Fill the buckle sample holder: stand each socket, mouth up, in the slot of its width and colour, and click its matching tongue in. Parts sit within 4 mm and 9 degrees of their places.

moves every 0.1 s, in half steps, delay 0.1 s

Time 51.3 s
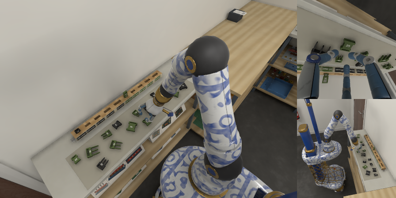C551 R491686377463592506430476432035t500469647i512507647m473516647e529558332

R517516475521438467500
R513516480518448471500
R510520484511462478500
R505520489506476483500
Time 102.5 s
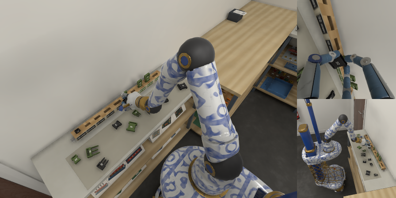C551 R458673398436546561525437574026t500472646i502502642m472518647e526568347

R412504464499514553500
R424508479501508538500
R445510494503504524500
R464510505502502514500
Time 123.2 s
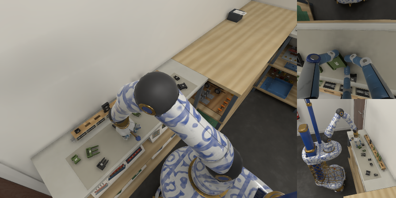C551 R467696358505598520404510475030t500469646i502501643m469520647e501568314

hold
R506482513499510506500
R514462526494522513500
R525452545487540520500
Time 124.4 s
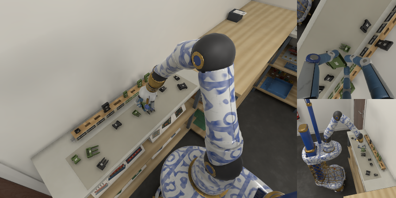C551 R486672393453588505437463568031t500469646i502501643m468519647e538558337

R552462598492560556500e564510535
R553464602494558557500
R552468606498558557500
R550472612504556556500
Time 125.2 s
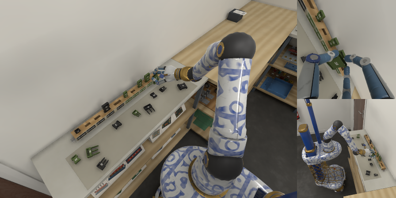C551 R506660441426535558539452579031t500469646i502501643m468519647e559571357

R515536619512530529500
R501550595508518517500
R491554566505508507500
R484546541
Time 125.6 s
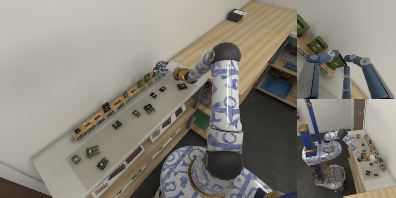C551 R508668462432522570556454569031t500469646i502501643m468519647e559588370

R485536522
R489522508
hold
hold
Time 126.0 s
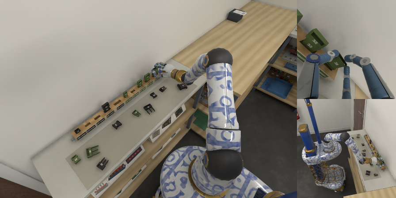C551 R506673465432521570556454569031t500469646i502501643m468519647e558593373

hold
hold
R498502500504500497500
R496504503506500497500
R498508502504498497500
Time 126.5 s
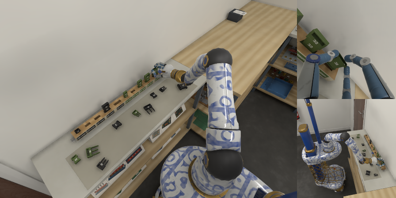C551 R506673465432521570556453568031t500469646i502501643m468519647e558593373

R500510500
R502508500
R502504502
R502504502
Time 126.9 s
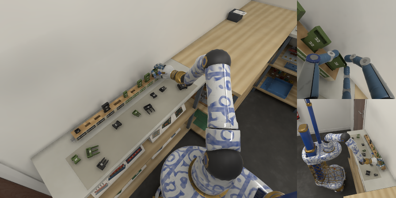C551 R506675465432521570555451568031t500469646i502501643m468519647e558595374

R500504502
R498506500502500498500
R497508496505500495500
R497510494507502493500
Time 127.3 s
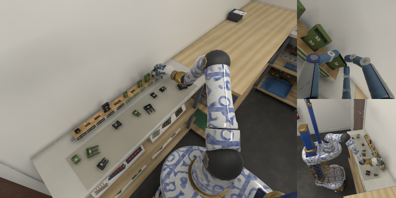C551 R506676465432521570554450568031t500469646i502501643m468519647e557596375

R495510495505502495500
R495510497504500497500
R498510498
R500508500502500498500
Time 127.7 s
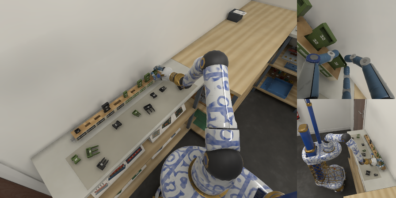C551 R505678465433521571553446566031t500469646i502501643m468519647e556597376

hold
R500502500500500500500
hold
hold
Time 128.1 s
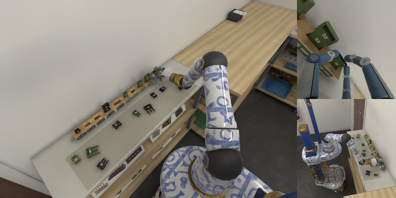C551 R505679465433521571553446565031t500470646i502501643m468520647e556598376

Rt500498500m501500500
Rt500493500m500499500
Rm500499500
Rt500493500
Rt500498500
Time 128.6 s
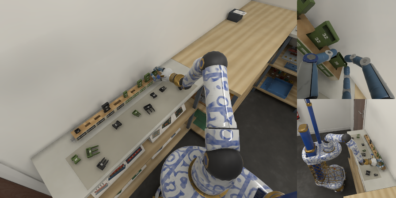C551 R505679465433521571553446565035t500463646i502501643m468520648e556598376

Rt500501500
hold
Rt500502500
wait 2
R518492487492502503500
R539484474483504508500
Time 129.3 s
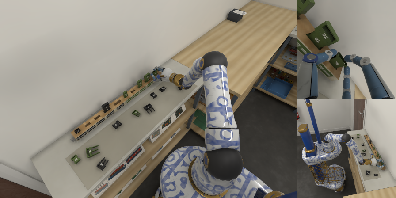C551 R507679464433522571553447566035t500464646i502501643m468519648e557597375

R554484470469506521500e546466479
R557494474454508533500t500498501m499500500e556476482
R555500478447508536500m499500499
R554500480444508534500t500498500m498501499
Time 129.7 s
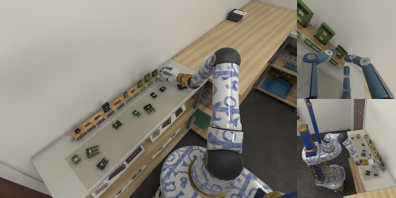C551 R518677458432528568565480573036t500462647i502501643m467519647e567591371

R550504485444508532500
R549506487445508528500t500499500
R545506488447510524500
R543504488449512522500
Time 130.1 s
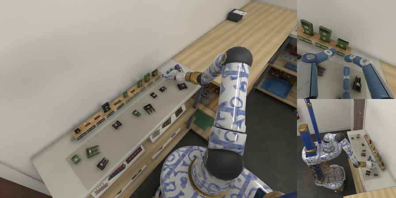C551 R528679454429538560570523568038t500461646i502501643m466520647e573588368

R539506490448512518500
R537506493448512516500
R537506493449514511500
R535506491449516509500
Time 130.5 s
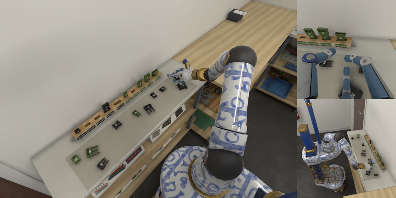C551 R536680452429550550571553547038t500461647i502501643m466520647e573587367

R533506491448518505500
R533506493448520501500
R533506493447522497500
R533508493447524496500
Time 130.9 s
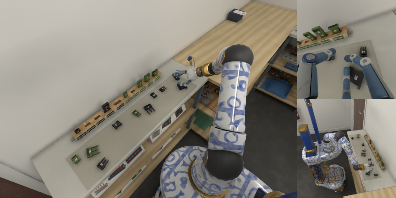C551 R543682450433563540573566519038t500461647i502501643m466520647e570586367

R531508493448526491500
R529508494450528487500
R529508494449530481500
R530510496450532477500
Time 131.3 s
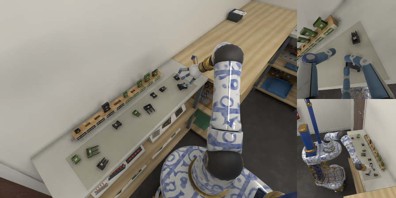C551 R550684448446581523577559475038t500461647i502501643m466520647e561588370

R528512496452534473500
R528514496453536468500
R524514497459532468500
R520516497467528468500
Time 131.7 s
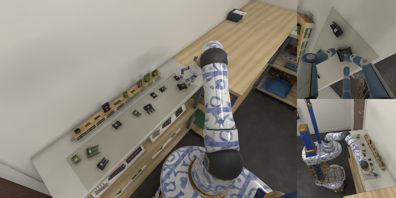C551 R557687446467594504576529441038t500461647i502501643m466520647e552594374

R514520498476520475500
R508522497485512482500
R504514497493504491500
hold
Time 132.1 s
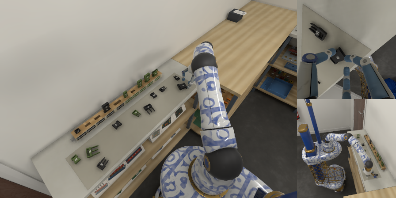C551 R559691446480598495572511431038t500461647i502501643m466520647e548600377

hold
R500500500500500500500
hold
R500502502
R499504506
R497508508
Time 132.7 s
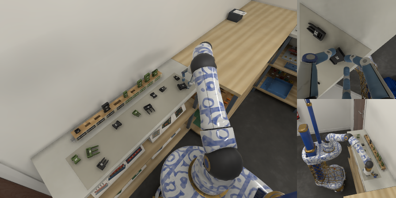C551 R559692446480598494572511431038t500461647i502501643m466520647e548602377

R499510504
R500510502
R500510500
R500512500
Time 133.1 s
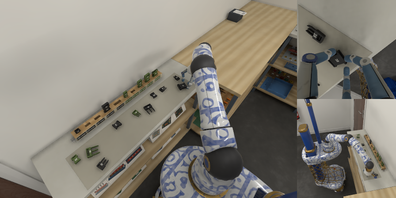C551 R559694447480598494572511431038t500461647i502501643m466520647e548604378

R500510500
R500508500
hold
hold
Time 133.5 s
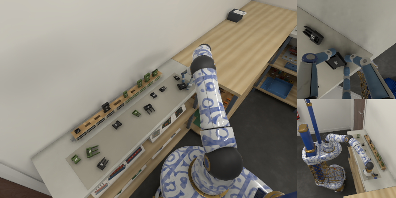C551 R559696447480598494572511431038t500461647i502501643m466520647e549604378

hold
Rt500506500m504497500
hold
Rt500506500m504497500
Rt500504500m504497500
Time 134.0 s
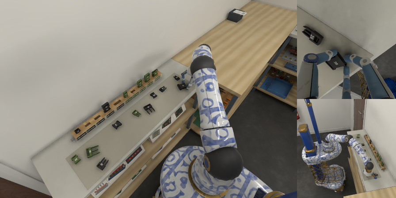C551 R559696447480598494572511431033t500466647i502501643m468518647e549604378

Rt500506500m504497500
Rt500507499m505497499
Rt500508498m505496499
Rt500508498m506495499
Rt500507497m505493498
Rt500505498m504492499
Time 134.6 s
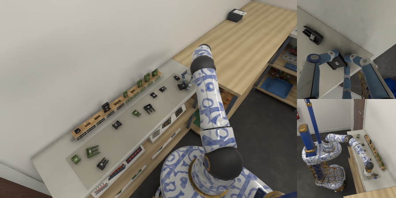C551 R559696447480598494572511431031t500469647i502501643m469520647e549604378

hold
hold
R487484494504500497500
R470466486509496495500
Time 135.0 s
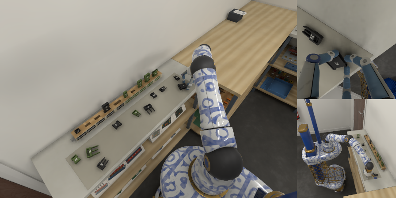C551 R559696447480598494572511431031t500469646i502501643m468519648e547603378

R445454471520488487500
R426456460530478482500
R404458447539464474500
R392460439544454471500
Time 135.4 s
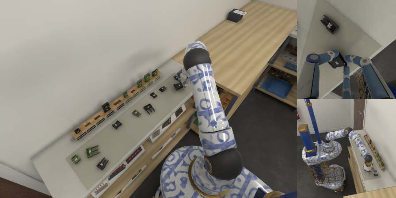C551 R547687441490599509580514442031t500469646i502501643m468519648e532582363

R388462435546446471500
R390468437547442473500
R390472439549438475500
R390474439549438477500
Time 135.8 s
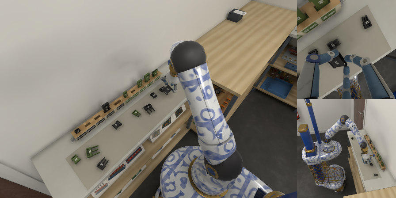C551 R524679429499591541598509483031t500469646i502501643m468519648e522565340

R390476441550436481500
R389478445550436483500
R385478448553436486500e495494480
R379480447553434490500e475508492
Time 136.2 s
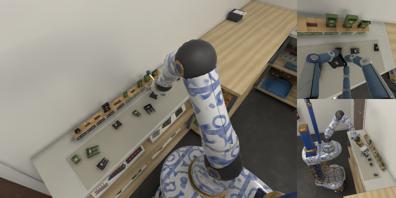C551 R500673417486571569595491529031t500469646i502501643m467519648e523560332

R375484447554434494500e460522506
R374488451554436498500
R373496460553440503500
R374502470551444507500
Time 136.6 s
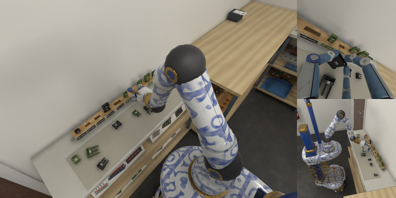C551 R473669407454544578573469561031t500469646i502501643m467519648e513567334

R391510483540456508500
R413518498525470508500
R441520511513484506500
R466520515507494503500
